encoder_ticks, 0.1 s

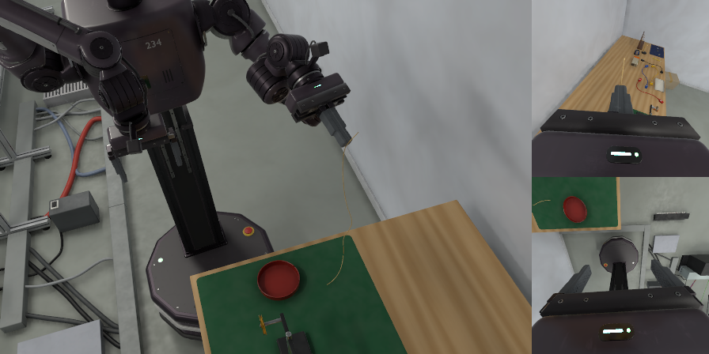R joints 160 13 -132 122 -37 48 -164, 372 -50 1199, 0 0 -100, 0 -100 0, 110. L joints 36 31 -18 127 69 -98 151, 567 311 1312, 90 17 -41, 22 -97 7, 0. Torso joints 824. Camera 1198 20 1985, -66 14 -74, 31 94 -10
3866,2200,546,3431,1628,2592,177,110,2461,2397,1846,3489,2828,934,3767,0,824

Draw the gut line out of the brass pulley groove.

3866,2200,546,3431,1628,2592,177,110,2439,2319,1873,3449,2804,985,3697,0,824
